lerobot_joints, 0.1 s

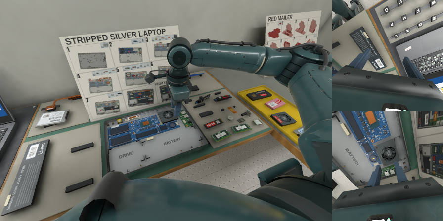R joints 89 47 -86 112 90 -93 -17, 420 -178 54, 0 0 -100, 99 -13 0, 36. L joints 110 80 -99 116 -82 98 0, 369 369 109, 0 0 -100, 60 80 0, 92. Torso joints 256. Base. Head -20 46. Camera 105 -27 403, 65 -24 -72, -34 -94 0
{"right_j1.pos": 88.5, "right_j2.pos": 46.9, "right_j3.pos": -85.8, "right_j4.pos": 112.2, "right_j5.pos": 90.3, "right_j6.pos": -93.3, "right_j7.pos": -17.2, "right_grip.pos": 33, "left_j1.pos": 110.0, "left_j2.pos": 79.7, "left_j3.pos": -98.7, "left_j4.pos": 116.5, "left_j5.pos": -82.0, "left_j6.pos": 98.5, "left_j7.pos": -0.1, "left_grip.pos": 84, "t1.pos": 256.4, "forward.pos": 0.0, "left.pos": 0.0, "turn_left.pos": 0.0, "pan.pos": -19.8, "tilt.pos": 45.9}

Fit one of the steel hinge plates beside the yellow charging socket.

{"right_j1.pos": 89.2, "right_j2.pos": 58.1, "right_j3.pos": -85.8, "right_j4.pos": 118.3, "right_j5.pos": 91.4, "right_j6.pos": -93.4, "right_j7.pos": -4.9, "right_grip.pos": 14, "left_j1.pos": 110.0, "left_j2.pos": 79.7, "left_j3.pos": -98.7, "left_j4.pos": 116.5, "left_j5.pos": -82.0, "left_j6.pos": 98.5, "left_j7.pos": -0.1, "left_grip.pos": 84, "t1.pos": 256.5, "forward.pos": 0.0, "left.pos": -0.2, "turn_left.pos": 0.0, "pan.pos": -19.8, "tilt.pos": 45.8}
